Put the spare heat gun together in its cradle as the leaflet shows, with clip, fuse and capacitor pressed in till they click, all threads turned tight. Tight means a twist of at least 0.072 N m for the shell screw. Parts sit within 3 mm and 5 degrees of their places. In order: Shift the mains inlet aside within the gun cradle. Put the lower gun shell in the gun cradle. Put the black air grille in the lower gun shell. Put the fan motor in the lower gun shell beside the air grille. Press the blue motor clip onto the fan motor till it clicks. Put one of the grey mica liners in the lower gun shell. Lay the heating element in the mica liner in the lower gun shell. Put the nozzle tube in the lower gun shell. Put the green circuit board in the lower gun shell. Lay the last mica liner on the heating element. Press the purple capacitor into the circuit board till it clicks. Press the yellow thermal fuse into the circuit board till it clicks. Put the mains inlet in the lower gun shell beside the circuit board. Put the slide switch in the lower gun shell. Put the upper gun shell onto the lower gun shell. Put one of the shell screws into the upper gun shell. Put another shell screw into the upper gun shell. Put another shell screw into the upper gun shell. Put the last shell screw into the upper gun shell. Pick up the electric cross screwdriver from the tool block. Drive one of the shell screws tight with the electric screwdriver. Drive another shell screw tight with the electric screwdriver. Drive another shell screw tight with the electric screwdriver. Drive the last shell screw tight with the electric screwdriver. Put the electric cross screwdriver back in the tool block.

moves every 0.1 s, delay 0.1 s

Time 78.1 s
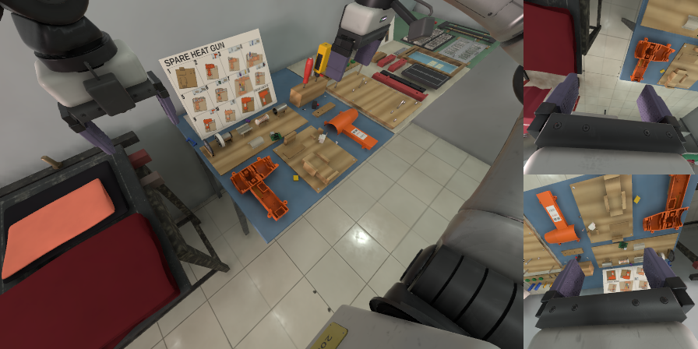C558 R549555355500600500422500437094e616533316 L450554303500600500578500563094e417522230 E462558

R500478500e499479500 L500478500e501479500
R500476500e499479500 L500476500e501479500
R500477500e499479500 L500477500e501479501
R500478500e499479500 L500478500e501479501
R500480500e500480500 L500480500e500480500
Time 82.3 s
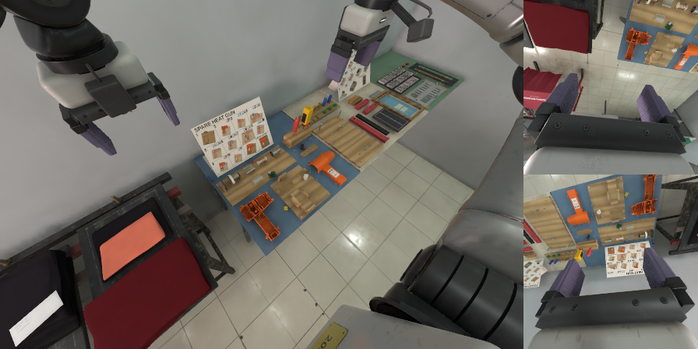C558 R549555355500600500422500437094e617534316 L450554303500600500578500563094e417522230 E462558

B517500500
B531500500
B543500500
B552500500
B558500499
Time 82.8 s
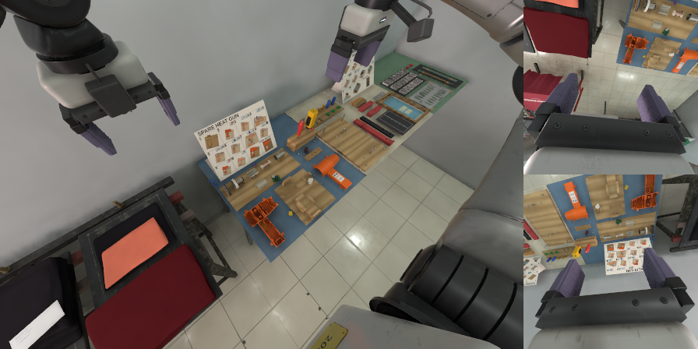C558 R549555355500600500422500437094e616534316 L450554303500600500578500563094e417522230 E462558

B561500499
B562501500
B560501500
B555500500
B546500499
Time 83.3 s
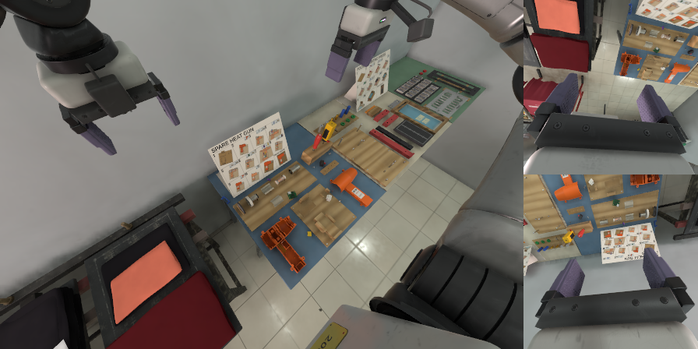C558 R549555355500600500422500437094e617534316 L450554303500600500578500563094e417522230 E462558

B535500499
B523500500
B511500500
hold
hold
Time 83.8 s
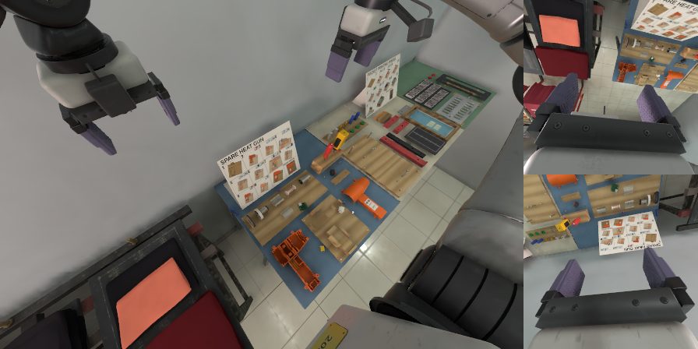C558 R549555355500600500422500437094e617534316 L450554303500600500578500563094e417522230 E462558

L500500500
hold
hold
hold
E494501
E473503
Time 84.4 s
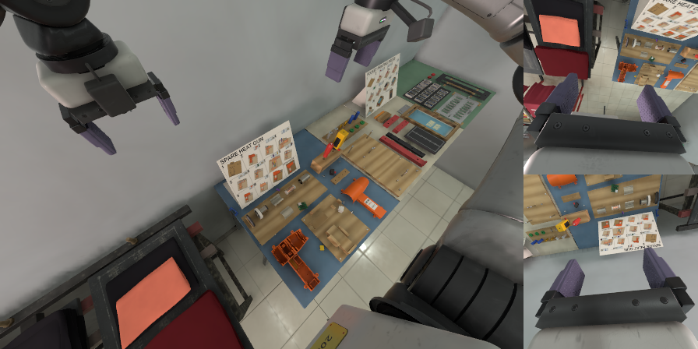C558 R549555355500600500422500437094e616534316 L450554303500600500578500563094e417522230 E461558

E441507
E410511
E392513
E392513
E413510
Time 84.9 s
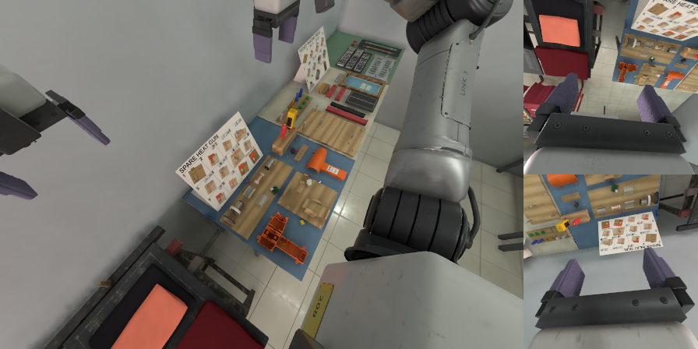C561 R499555365500600500452500412094e576533354 L427553279500600500548500588094e424521199 E439561

E446507
hold
hold
hold
hold
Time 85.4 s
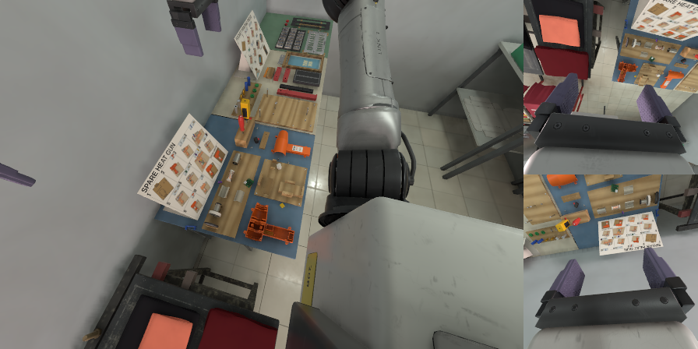C563 R467554361500600500475500403094e544532370 L418553261500600500525500597094e435521182 E425563

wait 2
R500492500e497500500
R500484500e495499500
R500483500e495500500
R500488500e495499499
R500493500e497500500
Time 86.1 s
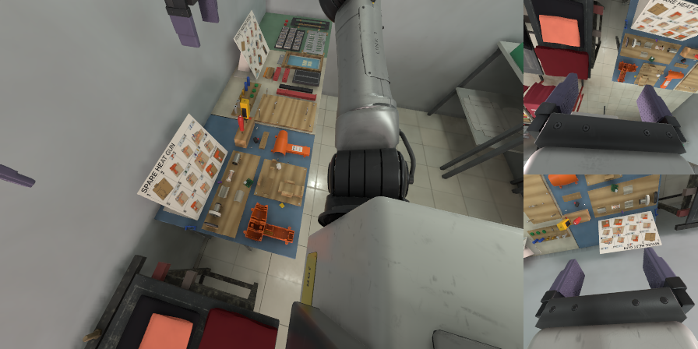C563 R467549361500600500475500403094e542532370 L418553261500600500525500597094e435521182 E425563

R500495500e497501501
hold
hold
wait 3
R499501500
R498502500500499500500
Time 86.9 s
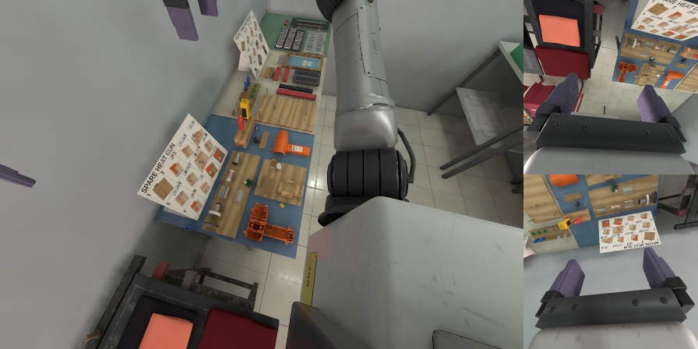C563 R467547361500600500475500403094e541533370 L418553261500600500525500597094e435521182 E425563

R497503499
R496504499500498500500
R495506499e495504501
R494507498499498500500e494506502
R494508498499497500500e494506502
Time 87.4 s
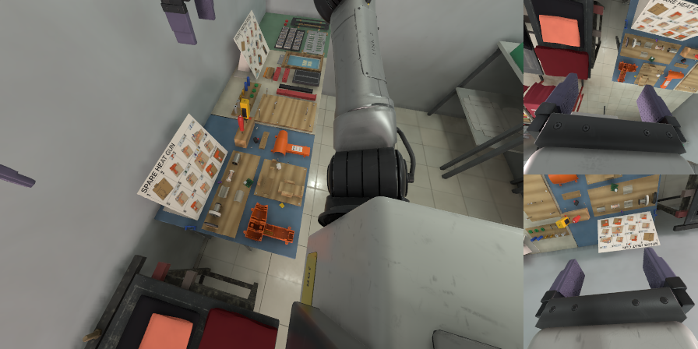C563 R465549361500600500477500403094e540533370 L418553261500600500525500597094e435521182 E425563

R493509498499497500500e494505502
R492511498499497500500e493506502
R491512497499496500500e493507502
R491514497499496500500e492508502
R490515497499495500500e492508502
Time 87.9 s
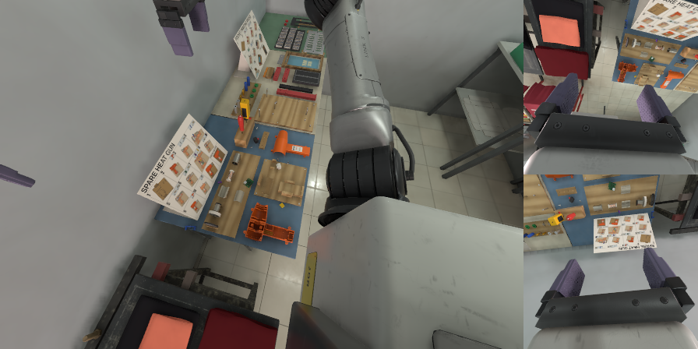C563 R461554359501600498483498401094e536536371 L418553261500600500525500597094e435521182 E425563

R490516497499495500500e492509502
R490517496499495500500e491509502
R489518496498495500500e491512503
R489519496498495501500e491513503
R490521496498495501500e492515503
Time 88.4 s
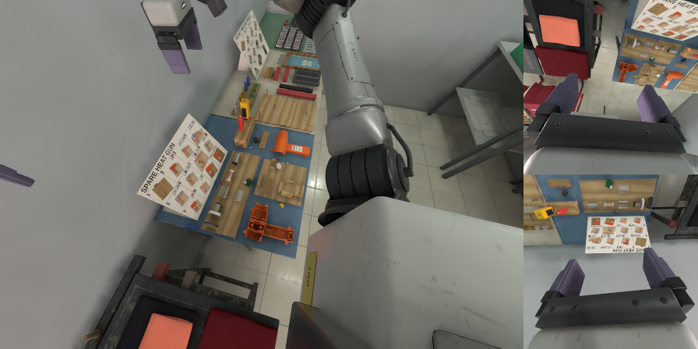C563 R455563357501600496493496400094e531542372 L418553261500600500525500597094e435521182 E425563

R490522495497495500500e491514502
R490523495497494500500e492514502
R490524495497494501500e494517503
R491526495497494501500e495519503
R492527495497495501500e494518502
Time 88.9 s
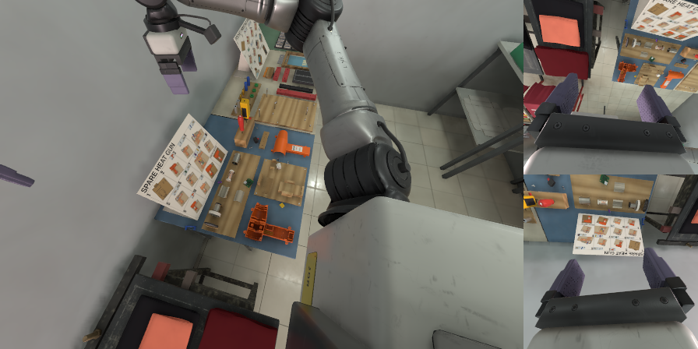C563 R450575355501600491503491400094e527550374 L418553261500600500525500597094e435521182 E425563

R493528495497495501500e495519502
R493528495497494501500e496520502
R494529495496494502500e498522502
R495529495496495502500e497520501
R497530496496495501500e498520501
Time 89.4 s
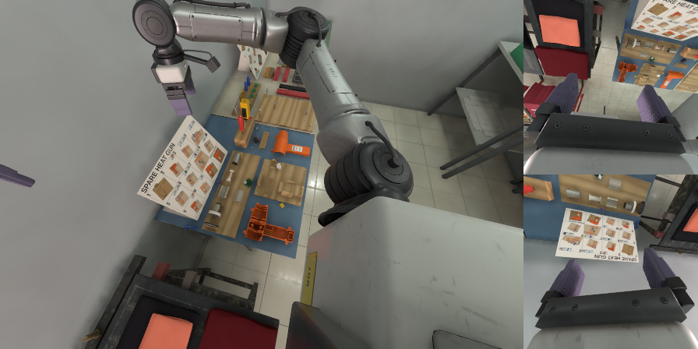C563 R446591352500599485514485402094e524561375 L418553261500600500525500597094e435521182 E425563

R497530496497495502500e500522501 Le500499499
R498532496497496502500e502523501 Le500498500
R500532496496496502500e503523500
R502531497496496502500e506524500
R503531497496496502500e505523499
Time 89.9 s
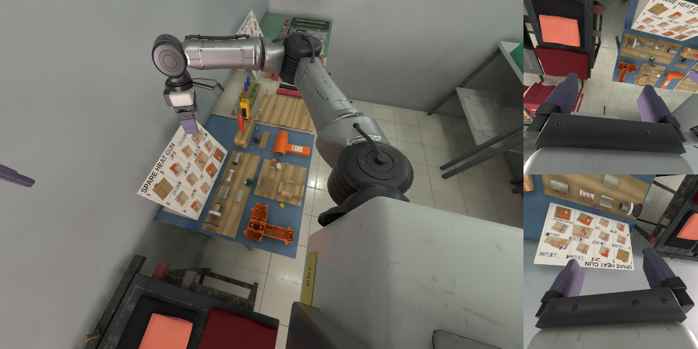C563 R444608350499598478523479405094e525572375 L418553261500600500525500597094e435520182 E425563

R504531497497497502500e507522499
R505531498497497502500e509521499
R507531499497497502500e511520499
R508530500497498502500e511520498
R510531501498498502500e514519498
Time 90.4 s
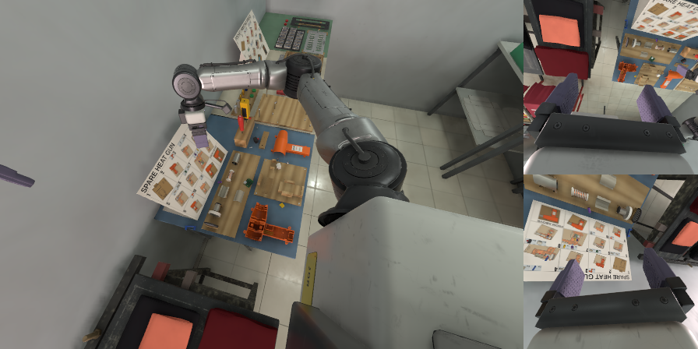C563 R447625348497596472530474408094e529584375 L418553261500600500525500597094e435520182 E425563

R511530501498498502500e515518498
R512528501498498502500e517516498
R513528502499499502500e517516497
R515528503499499502500e518515497
R516527504499499502500e518513497
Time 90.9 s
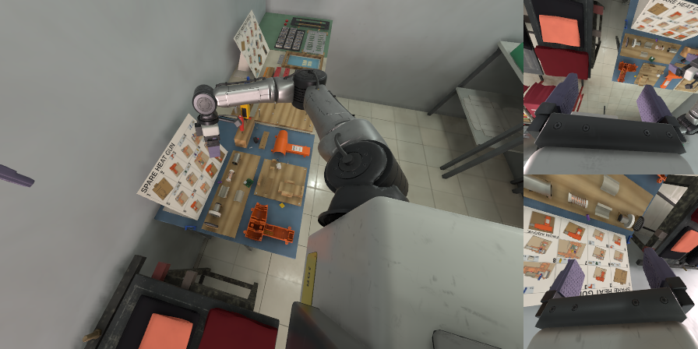C563 R453641349494595468534472410094e537594373 L418553261500600500525500597094e435520182 E425563

R517525505500499502500e519511497
R518524505501499502500e519511496
R519523506e519509496
R519522506501499501500e519506497
R519521507501499501500e519505497
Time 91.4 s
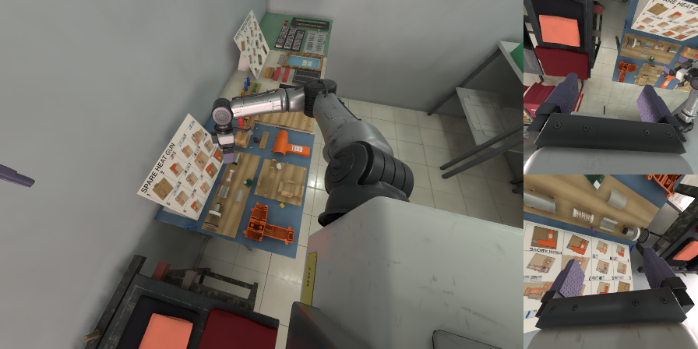C563 R463655352492594467537472411094e547601371 L418553261500600500525500597094e435520182 E425563

R521520507502499501500e520505496
R521518507502499501500e520504496
R521517507502499501500e519502497
R521517508503499501500e518501497
R521517508503500500500e517501496
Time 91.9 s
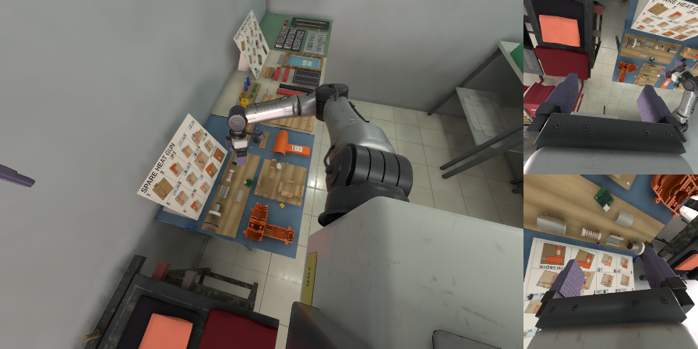C563 R474665356490595470539476411094e558602370 L418553261500600500525500597094e435520182 E425563

R522517508503500499500e517500496
R523518508504501499500e517501495
R523518507504502499500e517502495
R523518507504502499500e517501495
R524517507504502498500e516501495
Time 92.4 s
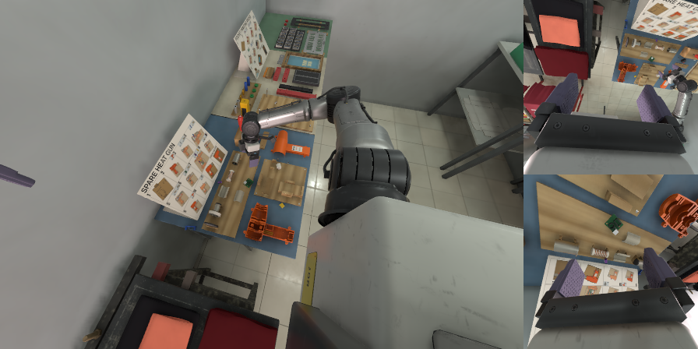C563 R486675360491597476538482409094e567603367 L418553261500600500525500597094e435520182 E425563

R525517508504503498500e516501494
R525517507504504498500e516501494
R525516507505504498500e515500494
R525515506505504497500e514500494
R524513506504503498500e514499494
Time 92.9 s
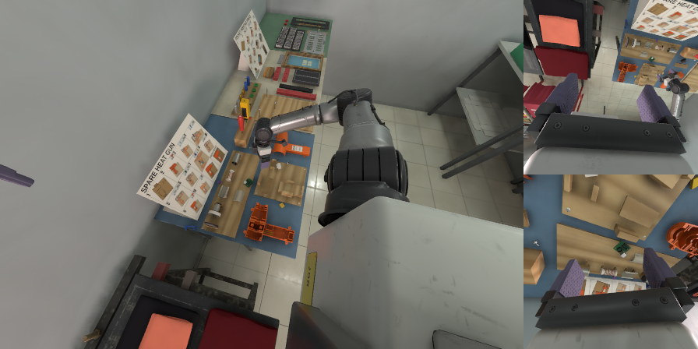C563 R499684364493599485532488406094e576603364 L418553261500600500525500597094e435520182 E425563

R523512506504503498500e513499495
R523510506504503498500e512498495
R521509506504503498500e511498495
R520508506503502498500e511498495
R518507505503502498500
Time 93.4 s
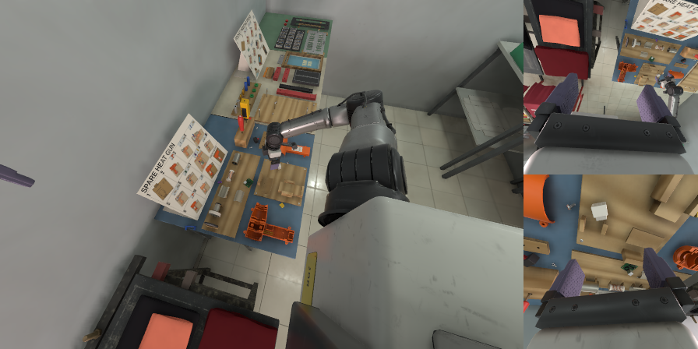C563 R512691368496600493526494404094e583603361 L418553261500600500525500597094e435520182 E425563

R517505504503502498500
R515504504503502498500
R514504504
R512503503502501499500
R509502503502501499500
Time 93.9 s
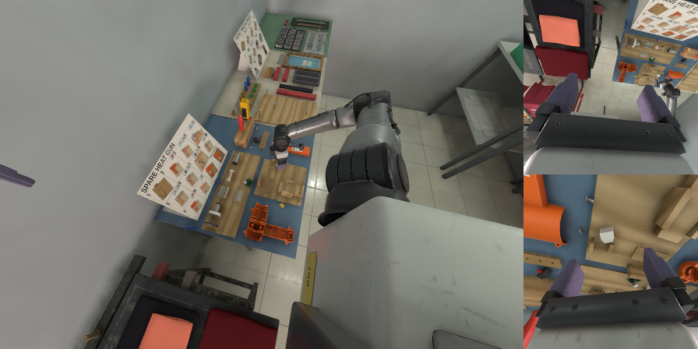C563 R521693370499600497523498403094e588601359 L418553261500600500525500597094e435520182 E425563

R507502502
R505502501501500499500
R504501501
hold
hold
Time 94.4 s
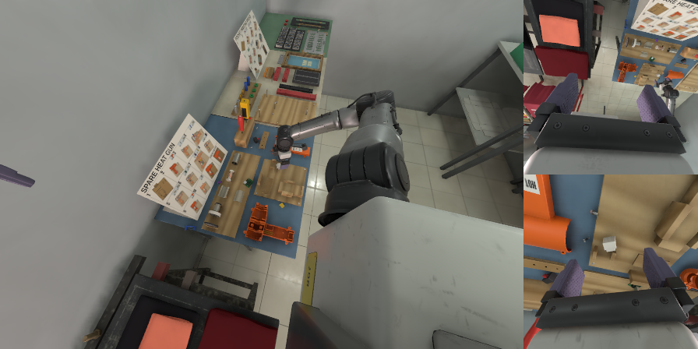C563 R525694371500600500522500402094e590601359 L418553261500600500525500597094e435520182 E425563

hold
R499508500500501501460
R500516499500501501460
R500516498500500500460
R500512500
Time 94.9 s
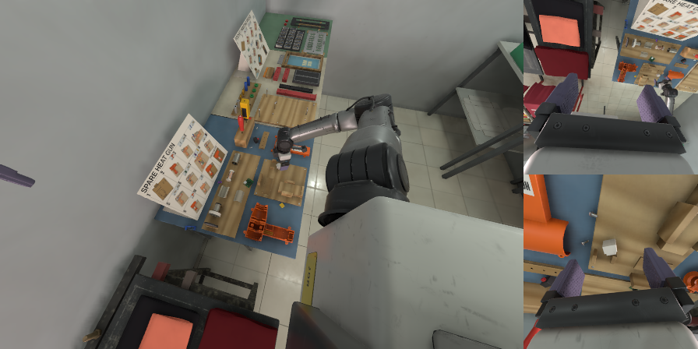C563 R525699371500600500521500402092e589603358 L418553261500600500525500597094e435520182 E425563

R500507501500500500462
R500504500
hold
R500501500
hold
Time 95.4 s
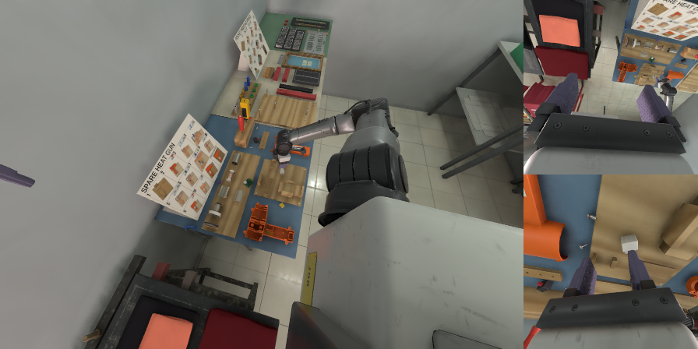C563 R525702371500600500521500402050e588606357 L418553261500600500525500597094e435520182 E425563

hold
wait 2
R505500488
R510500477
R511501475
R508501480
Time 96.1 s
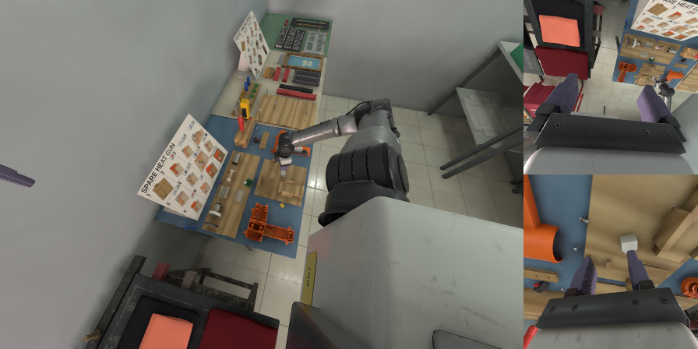C563 R527702366500600500521500402050e591606356 L418553261500600500525500597094e435520182 E425563

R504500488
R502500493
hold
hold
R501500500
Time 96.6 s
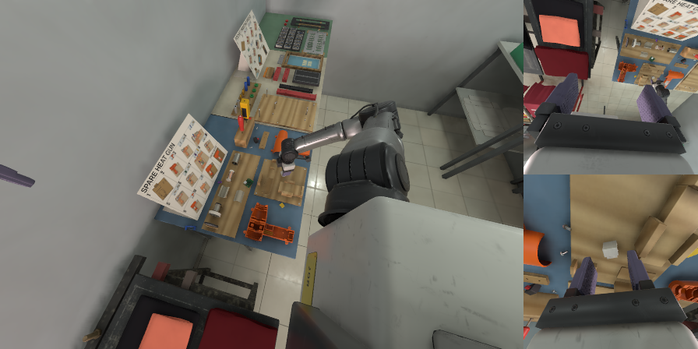C563 R529702360500600500521500402050e594606353 L418553261500600500525500597094e435520182 E425563

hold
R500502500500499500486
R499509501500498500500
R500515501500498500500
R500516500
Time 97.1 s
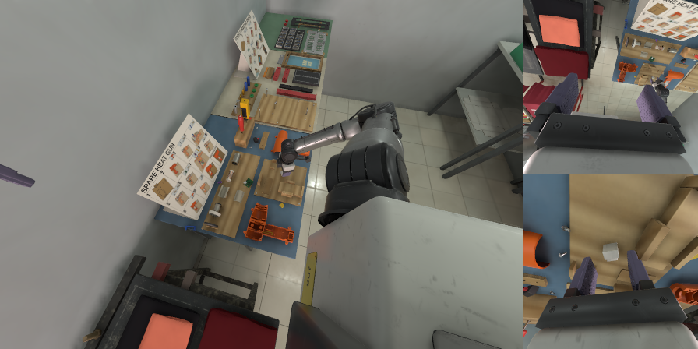C563 R529705360500600500523500403050e593607353 L418553261500600500525500597094e435520182 E425563

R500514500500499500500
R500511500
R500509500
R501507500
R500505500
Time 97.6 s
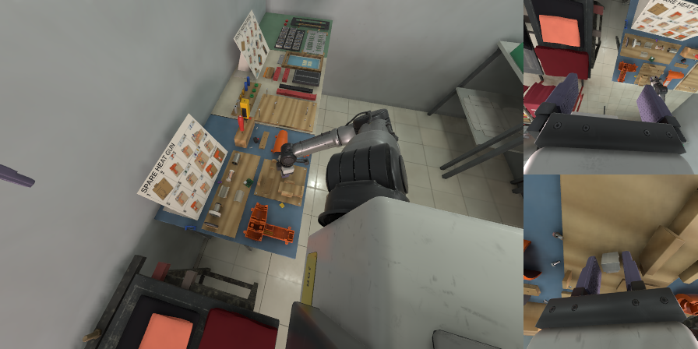C563 R529711360500600500524500403036e592612351 L418553261500600500525500597094e435520182 E425563

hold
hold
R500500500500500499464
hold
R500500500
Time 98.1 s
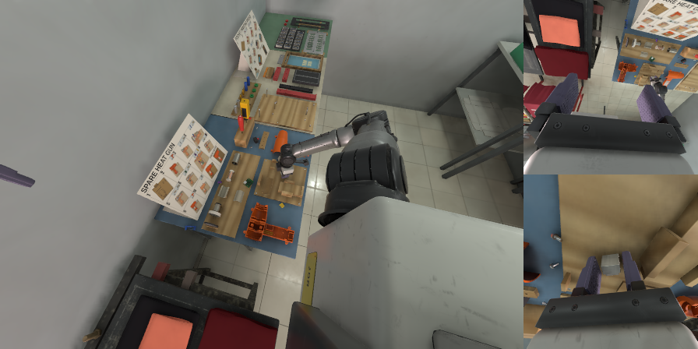C563 R529712360501600500524500403036e591613351 L418553261500600500525500597094e435520182 E425563

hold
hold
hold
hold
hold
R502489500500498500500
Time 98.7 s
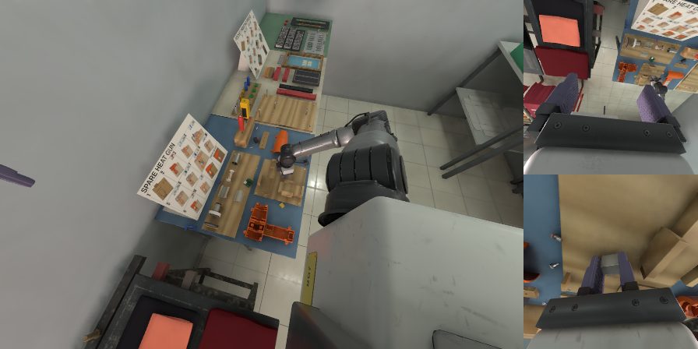C563 R529712360501600500524500403025e591613351 L418553261500600500525500597094e435520182 E425563

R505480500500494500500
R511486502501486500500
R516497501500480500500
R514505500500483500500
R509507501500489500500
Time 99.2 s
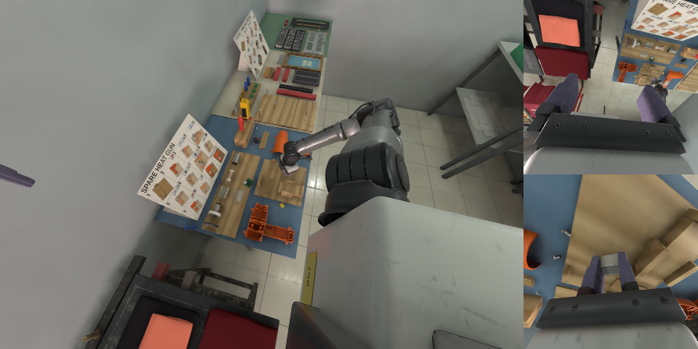C563 R534707360500600500542500409025e592604356 L418553261500600500525500597094e435520182 E425563

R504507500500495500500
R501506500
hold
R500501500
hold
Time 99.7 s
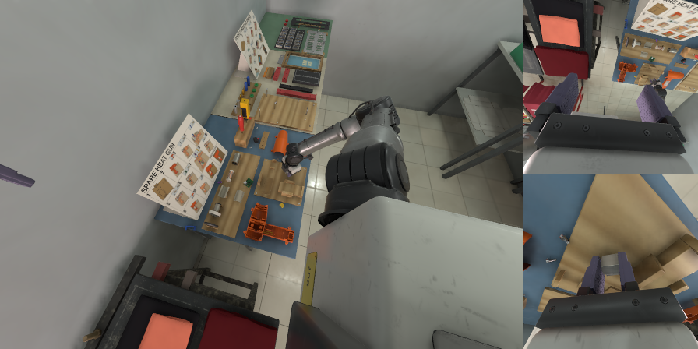C563 R536710361500600501551500414025e592604356 L418553261500600500525500597094e435520182 E425563

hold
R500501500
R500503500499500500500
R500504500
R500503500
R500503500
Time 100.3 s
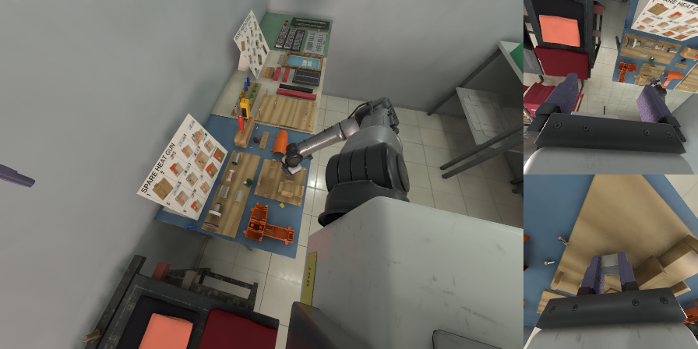C563 R536711361500600500551500414025e591605356 L418553261500600500525500597094e435520182 E425563

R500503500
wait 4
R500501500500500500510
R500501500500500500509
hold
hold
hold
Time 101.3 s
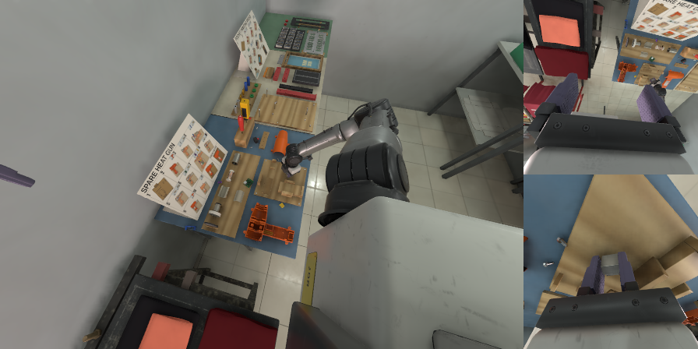C563 R536712361500600500551500414026e591606355 L418553261500600500525500597094e435520182 E425563

hold
hold
hold
R500489500
R500478498500500500540
R497472491500503500540
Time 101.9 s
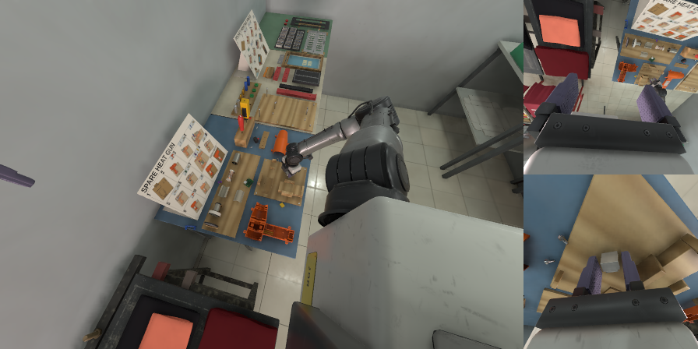C563 R536709361500600500551500414034e591605356 L418553261500600500525500597094e435520182 E425563

R492473479500506500540
R486484464500510500540
R482496453500514500540e511531477
R480502446500516500535e509543470
R480502446500516500500e505543469
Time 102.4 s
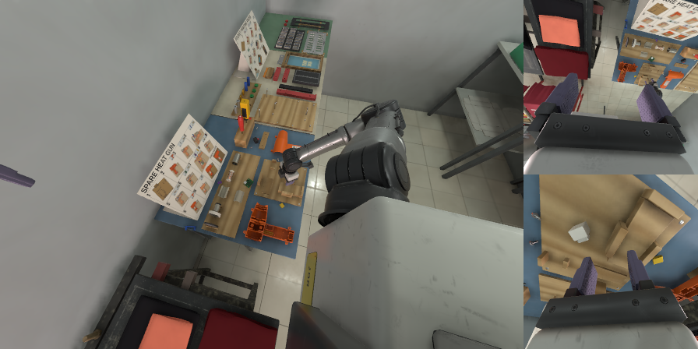C563 R530701343500600500535500406054e596605353 L418553261500600500525500597094e435521182 E425563

R480501448500515500500e501543467
R480501448499515500500e498543463
R480502447499515500500
R481502448500515500500
R481501448500516500500
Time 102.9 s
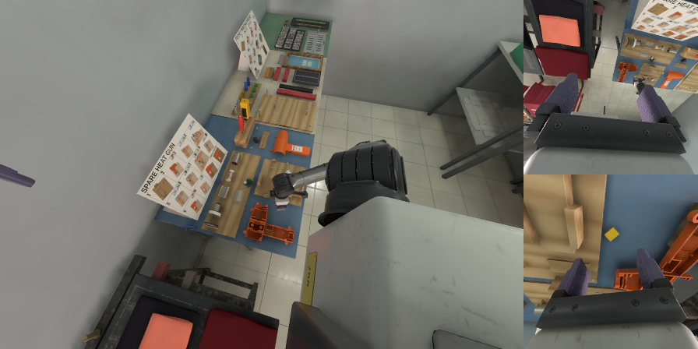C563 R519701315501600500507500400076e596629334 L418553261500600500525500597094e435520182 E425563

R481501449500515500500
R482501453500513500500
R485501460500512500500
R489501470500509500500
R493501480500506500500
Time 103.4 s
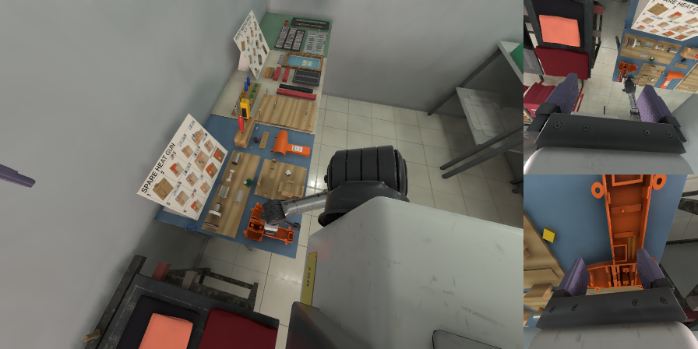C563 R510702290501600500481500402076e590646310 L418553261500600500525500597094e435520182 E425563

R496500488
R498500494500502500500
R499500497
hold
hold
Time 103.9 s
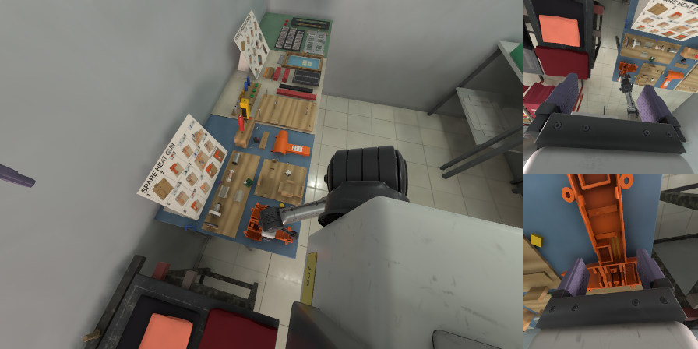C563 R509702285501600500476500403076e588649303 L418553261500600500525500597094e435521182 E425563

hold
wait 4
R500508501500500501486
R499516501
R499517500
R499513499
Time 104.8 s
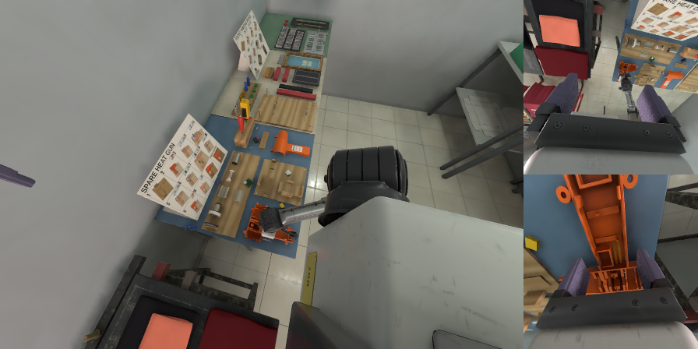C563 R509706285500600500476500403076e588649303 L418553261500600500525500597094e435520182 E425563

R500511500
R500510500
R500507500
R500504500
R500502500
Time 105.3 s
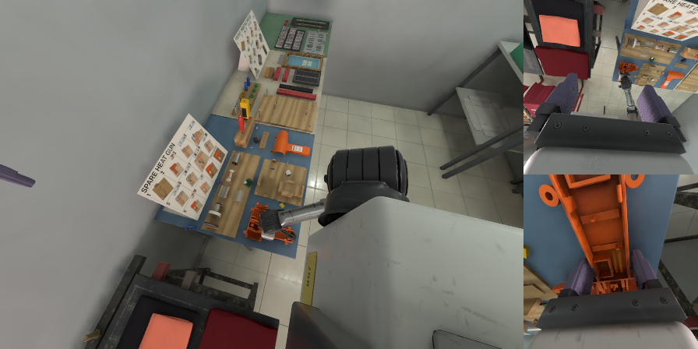C563 R508712285500600500476500403062e587650303 L418553261500600500525500597094e435521182 E425563

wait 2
R500500500500500500460
R500500500500500500460
R500500500500500500460
hold
R500500500500500500460
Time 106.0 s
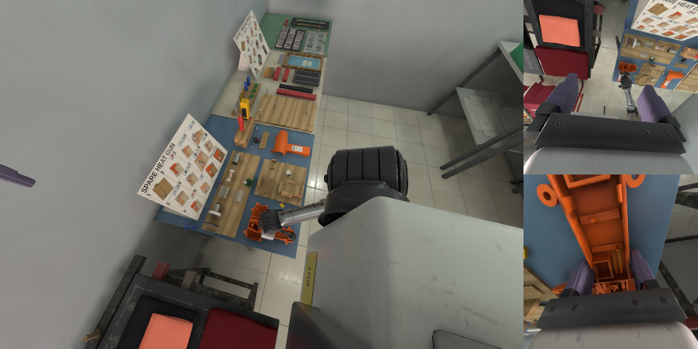C563 R508712285500600500476500403054e587650302 L418553261500600500525500597094e435521182 E425563

R500500500500500500490
R500500500500500500490
R500500500500500500490
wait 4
R500487500
R501476504
R505476521501500500500
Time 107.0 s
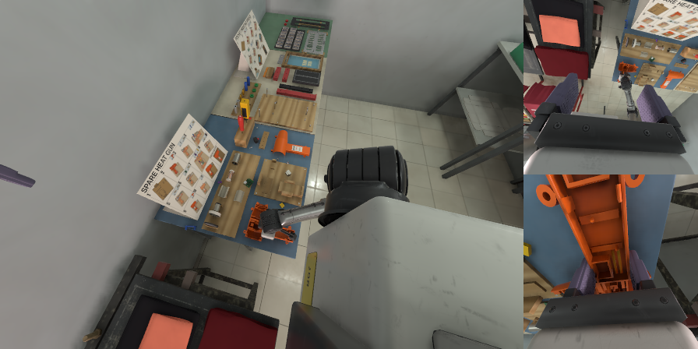C563 R508708285500600500476500403051e587650303 L418553261500600500525500597094e435521182 E425563

R510483539502500499500
R513489550502500499500
R514494553503500500500
R514496554503500500500
R514497555503500500500
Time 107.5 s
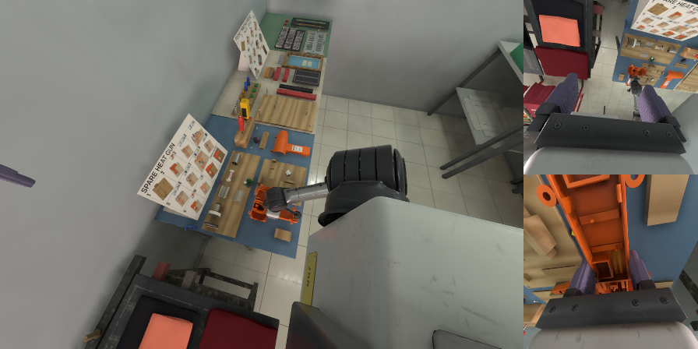C563 R514701308500600503476503403051e593642316 L418553261500600500525500597094e435521182 E425563

R513497554503500499500
R513496552503501499500
R512497547
R511499539502500500500
R507505525
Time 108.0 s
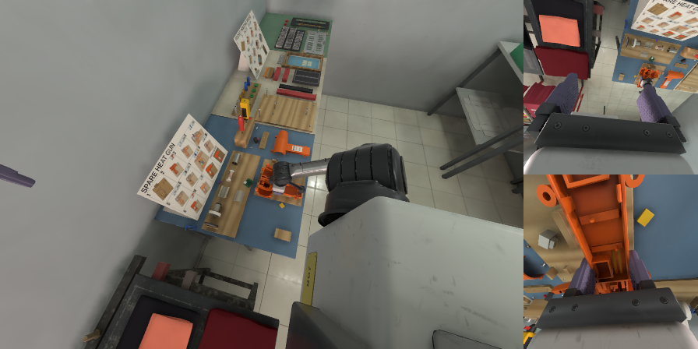C563 R521700336502600507475507403051e598629331 L418553261500600500525500597094e435521182 E425563

R503510512
R500510504
R500506501
hold
hold
